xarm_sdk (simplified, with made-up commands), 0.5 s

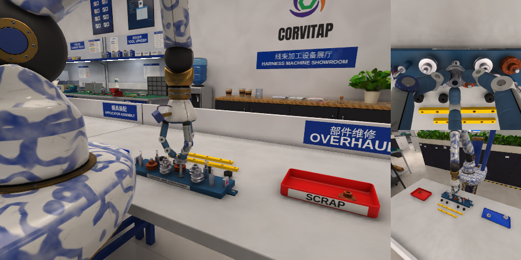R 405 -14 907, 0 0 -100, 51 86 0, 21, tips 0 -18 146, 16 10 146, -17 8 147. Base. Camera -94 -361 1111, 84 50 -22, 52 -86 0
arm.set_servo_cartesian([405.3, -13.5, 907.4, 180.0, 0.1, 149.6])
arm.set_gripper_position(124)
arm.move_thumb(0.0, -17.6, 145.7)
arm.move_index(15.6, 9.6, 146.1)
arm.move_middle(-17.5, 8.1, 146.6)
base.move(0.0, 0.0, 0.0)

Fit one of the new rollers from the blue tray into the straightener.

arm.set_servo_cartesian([405.7, -12.1, 895.4, 180.0, 0.1, 149.6])
arm.set_gripper_position(38)
arm.move_thumb(0.0, -3.7, 138.7)
arm.move_index(-2.8, -1.7, 135.1)
arm.move_middle(3.0, -1.5, 134.4)
base.move(0.1, 0.0, 0.0)
